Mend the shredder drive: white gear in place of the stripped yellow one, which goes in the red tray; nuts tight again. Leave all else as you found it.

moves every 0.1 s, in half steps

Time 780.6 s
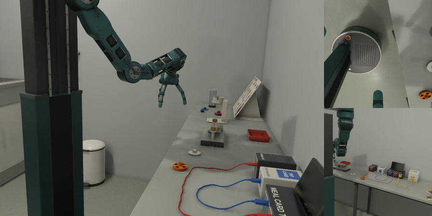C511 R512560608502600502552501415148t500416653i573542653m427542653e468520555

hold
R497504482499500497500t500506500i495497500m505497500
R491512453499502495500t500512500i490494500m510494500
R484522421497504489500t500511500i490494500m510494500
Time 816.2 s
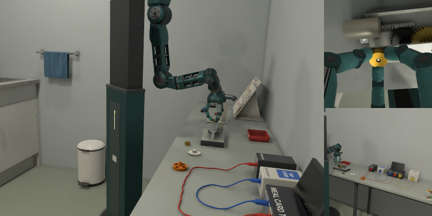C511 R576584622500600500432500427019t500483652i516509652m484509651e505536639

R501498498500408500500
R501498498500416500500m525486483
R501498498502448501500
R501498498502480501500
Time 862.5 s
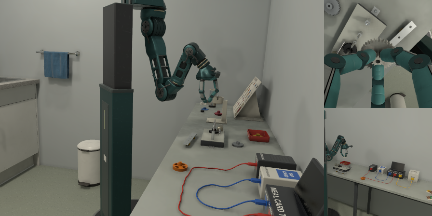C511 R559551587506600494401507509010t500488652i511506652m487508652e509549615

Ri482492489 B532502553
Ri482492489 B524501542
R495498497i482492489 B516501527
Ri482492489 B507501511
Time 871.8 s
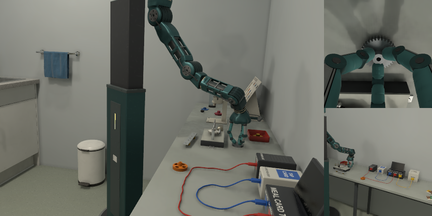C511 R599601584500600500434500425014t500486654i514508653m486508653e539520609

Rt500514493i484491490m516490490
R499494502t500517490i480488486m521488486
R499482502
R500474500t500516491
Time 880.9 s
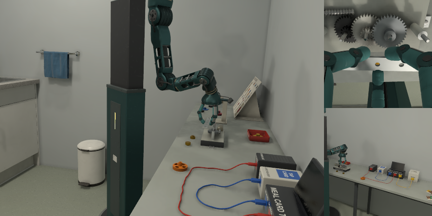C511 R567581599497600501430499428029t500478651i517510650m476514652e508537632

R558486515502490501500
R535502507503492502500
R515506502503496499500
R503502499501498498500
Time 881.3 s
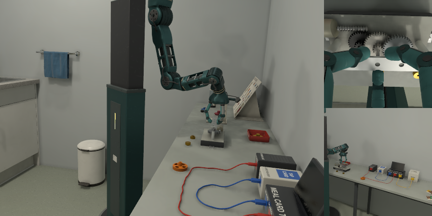C511 R574581601496600502434499425029t500479651i517510650m476514652e515536628

R498500499
hold
R500500500
R500504500
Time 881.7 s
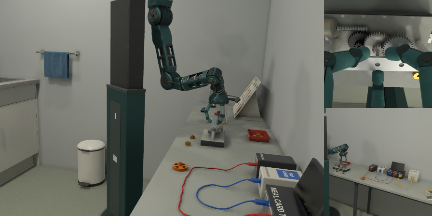C511 R574581601496600502434499425029t500479651i517510650m476514652e515536628

R500510500501502503500
R500512500
R501510498
R500506500
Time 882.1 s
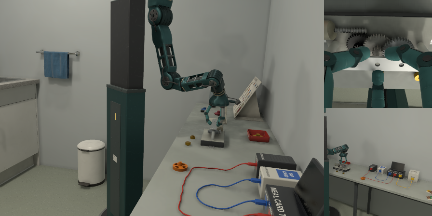C511 R574584601495600503433499426029t500479651i517510650m476514652e515536628

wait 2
R500498500
hold
R500504500
R500512500501500498500
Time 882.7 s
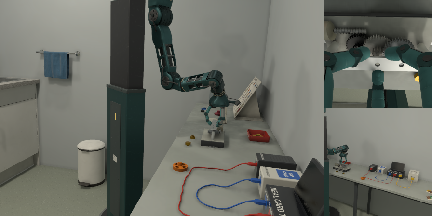C511 R574585601495600503433499426029t500479651i517510650m476514652e515536628

R500514500
R500512500
hold
hold
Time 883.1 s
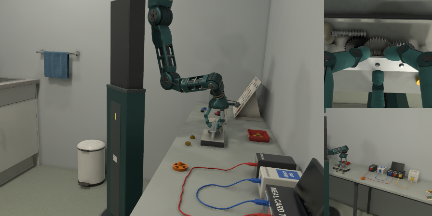C511 R574587601496600503433500426029t500479651i517510650m476514652e514536629

hold
Rt500502499i496498498m510494496
R500498500t500495500i504502500m503498498
Rt500487502i512507502m495503500
R500494500t500485502i514508502m492505500
R500474500t500488501i512507502m491505500
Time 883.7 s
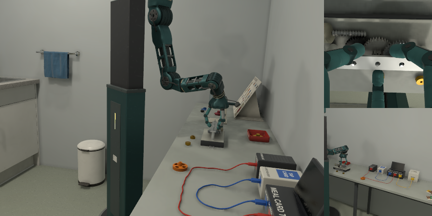C511 R574586601496600503433500426047t500467652i526515652m472516652e514536629

R493454496500502500500t500495500i506504501m495503500
R465456480500518500500
R433470461498538499500
R410484447497550498500
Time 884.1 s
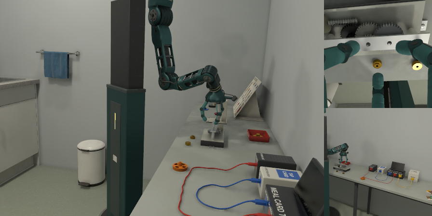C511 R566578596497600503423500436059t500462652i532519653m467519652e510537630

R403496443497554498500
R402512442496554500500
R408528444496550500500
R425558454496538500500
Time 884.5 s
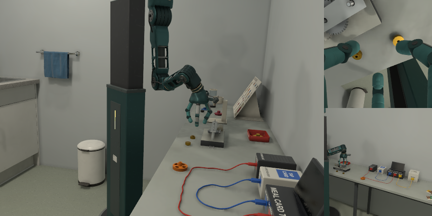C511 R545580584500600501404501471059t500462652i532519653m467519652e501538636

R445582468497526501500
R464582479497514501500
R479566488497506501500
R491538495
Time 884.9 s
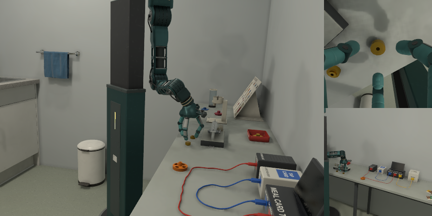C511 R537596578501600500401501484059t500462652i532519653m467519652e499539638

hold
hold
hold
R503510502t500505500i495497500m504497500
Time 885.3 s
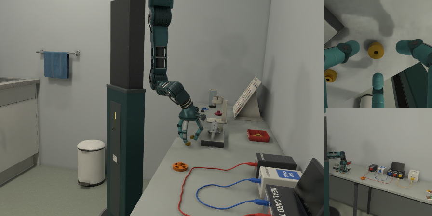C511 R537598578500600500401500484058t500462652i532519653m467519652e499539639

R505522503t500511500i490494500m509495500
R503526502t500511500i489494500m510494500
R503520499t500512500i489494500m510494500
R501512498t500512500i489494500m510494500
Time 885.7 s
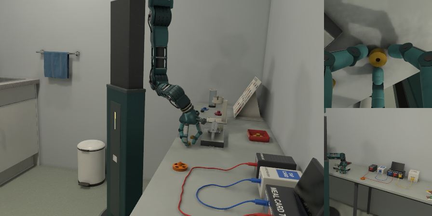C511 R537603578500600500401500484031t500477652i520512653m478512652e499539638

Rt500511500i491495500m510494500
Rt500505500i495497500m504497500
Rt500502499i496498498m504498498
Rt500507496i489494493m510494494
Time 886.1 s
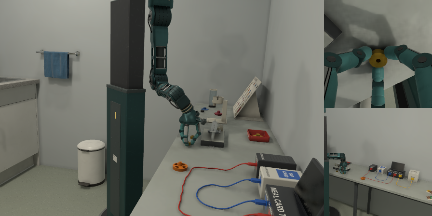C511 R537603578500600500401500484022t500481653i516509653m482510653e499539638

R500498500t500512494i484490490m516491491
R500490500t500513494i483490490m516491491
R500480500t500510495i486492492m513492493
R500478500t500508496i488493494m511494495
